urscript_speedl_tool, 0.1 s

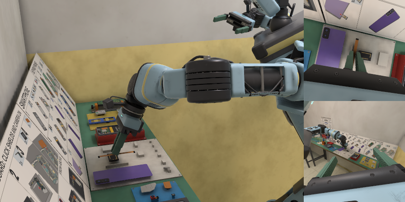R 308 140 1523, -75 7 -65, -63 -37 68, 110. L -128 451 995, -43 90 -11, -24 1 97, 9. Base. Camera 501, -1 29 96, 100 4 0

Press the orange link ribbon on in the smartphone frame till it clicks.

speedl(in_tool([0.000, 0.000, 0.000, 0.00, 0.00, 0.00]), a=5) # right
rq_move(0) # right
speedl(in_tool([-0.028, 0.211, -0.057, 0.00, 0.00, 0.00]), a=5) # left
rq_move(236) # left
set_base([0.000, 0.000, 0.00])
